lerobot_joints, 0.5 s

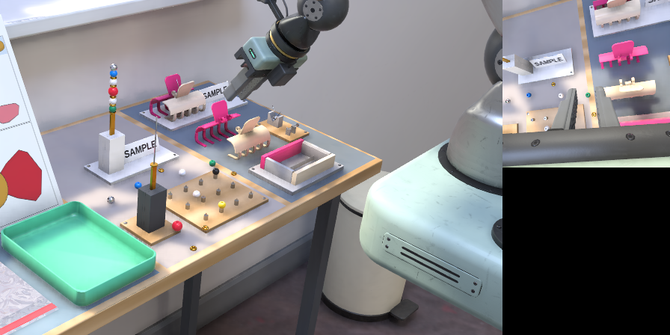R joints 2 27 3 141 -11 -23 -162, 488 27 142, 57 10 -82, -6 -98 -16, 22. Torso joints 546. Camera -262 952 647, 53 -70 -48, -75 -65 11
{"j1.pos": 1.9, "j2.pos": 27.0, "j3.pos": 3.1, "j4.pos": 140.5, "j5.pos": -10.6, "j6.pos": -22.8, "j7.pos": -162.1, "grip.pos": 20, "t1.pos": 546.0}

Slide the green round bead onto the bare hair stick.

{"j1.pos": -21.0, "j2.pos": 51.7, "j3.pos": -17.8, "j4.pos": 138.1, "j5.pos": -12.8, "j6.pos": -56.0, "j7.pos": -161.7, "grip.pos": 20, "t1.pos": 546.7}
